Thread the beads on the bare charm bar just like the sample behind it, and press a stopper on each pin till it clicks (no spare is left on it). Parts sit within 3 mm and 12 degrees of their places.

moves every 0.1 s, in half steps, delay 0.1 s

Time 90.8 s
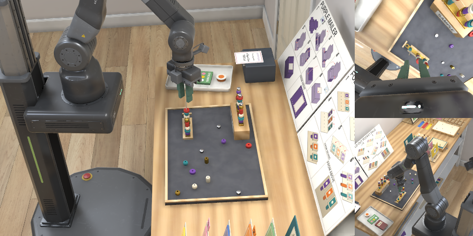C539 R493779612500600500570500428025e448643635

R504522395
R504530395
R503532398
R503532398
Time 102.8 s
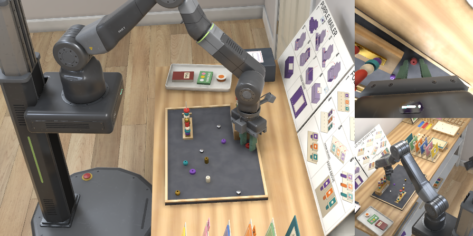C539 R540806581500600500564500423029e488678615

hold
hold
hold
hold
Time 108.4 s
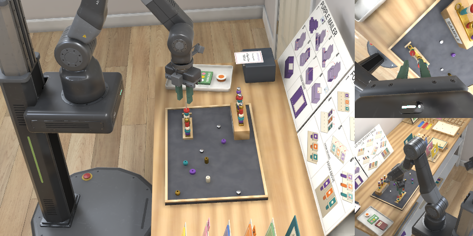C539 R492781615500600500582500442027e450644637

R491502407500496500500
R489516401498494501500
R489524399498492501500
R489526399498494501500
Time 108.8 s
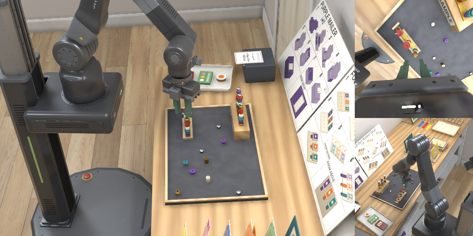C539 R490782595500600500584500446027e450645627

R488528397498494501500
R487528400500494500500
R487526400500494500500
R489524399498494501500
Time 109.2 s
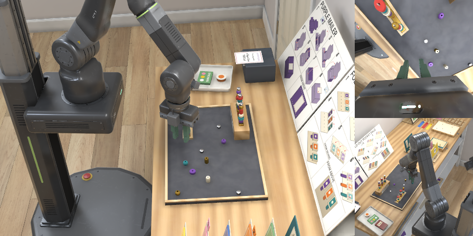C539 R488789572500600501586501450027e456651612

R489526399498494499500
R488526402498494499500
R488524404498494501500
R490522410
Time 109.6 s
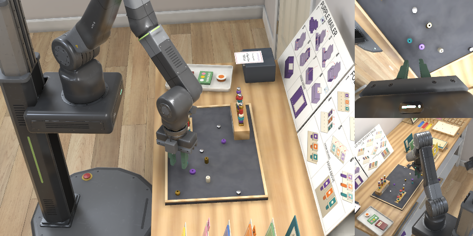C539 R485795549500600501589500454027e458659597

R491518428498496501500
R493512450
R495504474
R498500492
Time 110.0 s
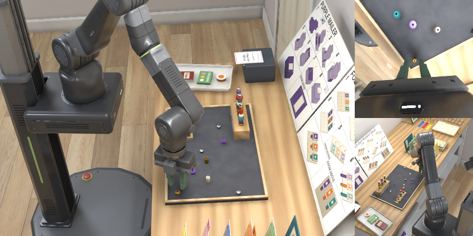C539 R484798535500600500590500456027e458666586

hold
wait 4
R499496502
hold
hold
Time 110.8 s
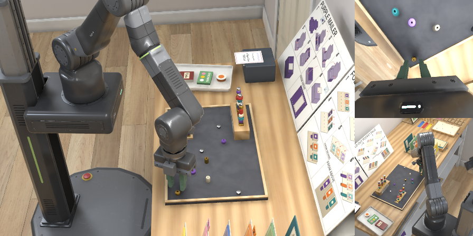C539 R484798534500600500590500456027e458667586

hold
R499516502
R499534502
R499534502
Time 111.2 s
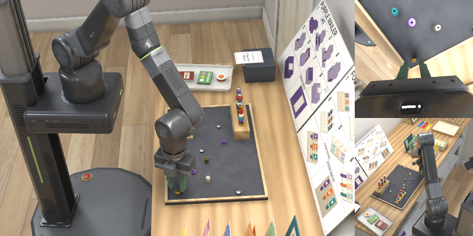C539 R484801534500600500590500456027e459667585

R499522502
R499510502
hold
R498498501
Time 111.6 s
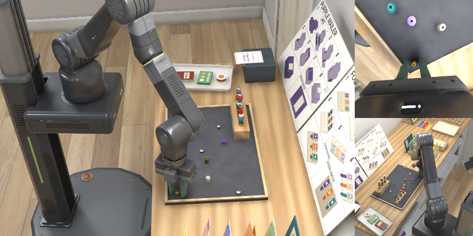C539 R484805534500600500590500456027e461671583

hold
hold
hold
R499498502500500500473
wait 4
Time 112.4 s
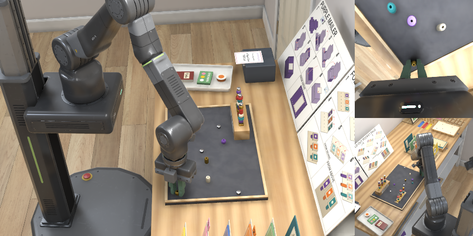C539 R484805534500600500590500456015e461671583

hold
R499484502
R500458506
R501438525500502500500
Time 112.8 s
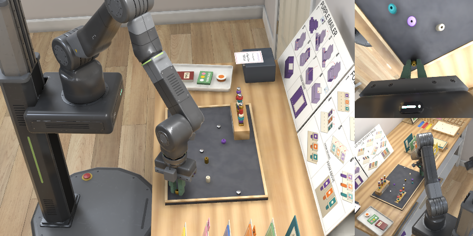C539 R484803534500600500590500456015e460670583

R504432553500504500500
R507440577500506500500
R509456595502506499500
R510470603502506499500
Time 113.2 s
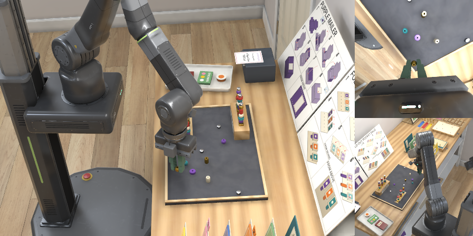C539 R485790547500600500588500453015e456659594

R511480607500506500500
R511484609500506500500
R509486609502506499500
R509486608502506499500
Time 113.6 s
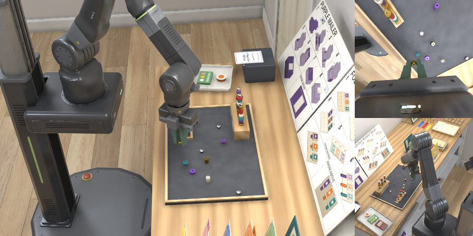C539 R488786571500600499586500449015e454651610

R511486607
R511484607500504500500
R509484608500506500500
R509486608502506499500
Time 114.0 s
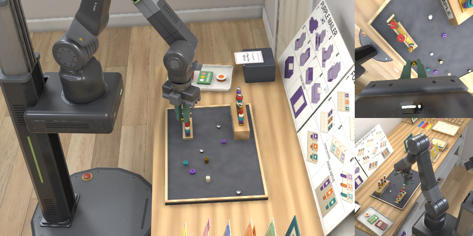C539 R490782594500600499584500446015e452646624

R510488603502506499500
R510488589502506499500
R506490569
R505494542502502499500
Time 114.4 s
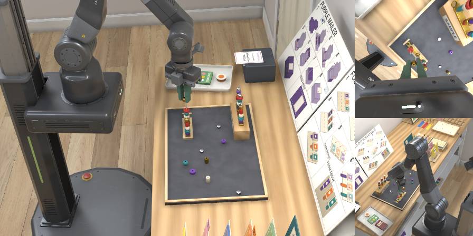C539 R492780615500600500581500442015e448643636

R502498516
hold
hold
hold
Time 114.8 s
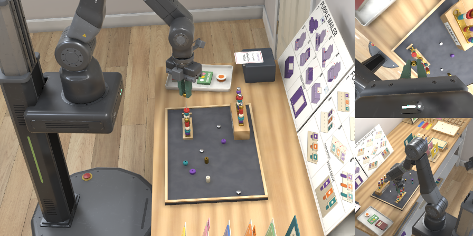C539 R492780619500600500581500441015e447642639

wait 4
R500514500
R500528500
R500528500
R498522501
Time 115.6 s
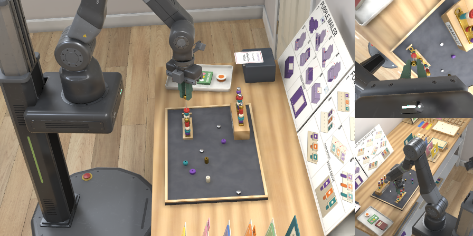C539 R493783619500600500581500441015e451644638

R496526501
R498534501
R500534500
R498528501
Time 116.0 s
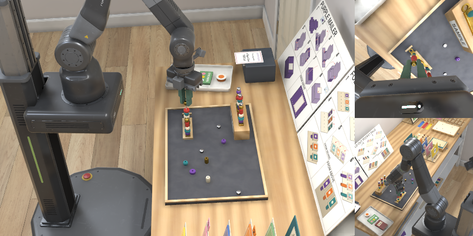C539 R493789619500600500581500441015e457647638

R498514501
R498504501
hold
hold
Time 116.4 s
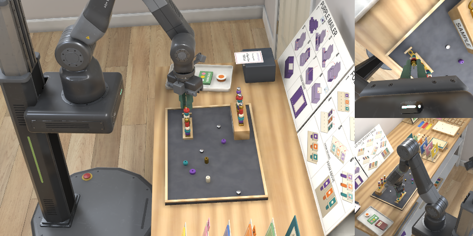C539 R493793619500600500581500441015e461650638

hold
R498498501500500500510
hold
hold
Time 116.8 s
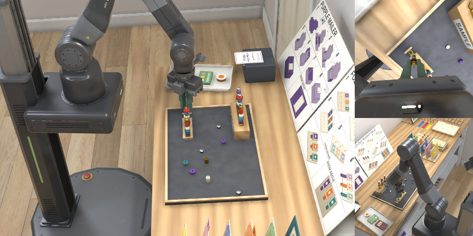C539 R492793619500600500581500441015e461650638

hold
R500496500
R500476500
R499454498
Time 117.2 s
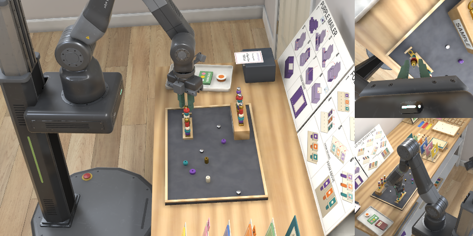C539 R493792619500600500581501441025e461649638

R502448493
R512456484
R530480465
R548502447
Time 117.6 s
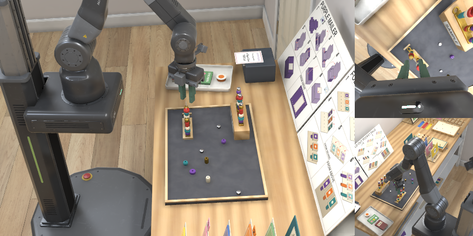C539 R495782616500600500581500442025e452645637

R559518436
R560524432
R560526432
R561528434
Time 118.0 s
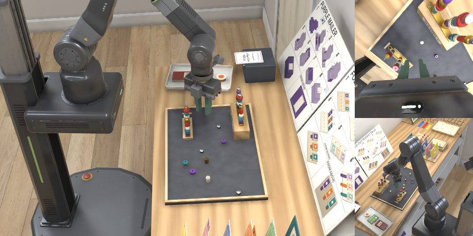C539 R508787602499600501581501442025e461651630

R555534437
R547538446
R532538464
R516534483
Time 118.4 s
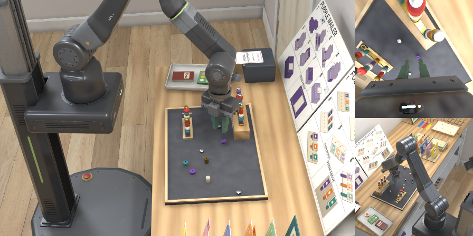C539 R520795589499600501581501441025e473661621

R505520495
hold
hold
hold
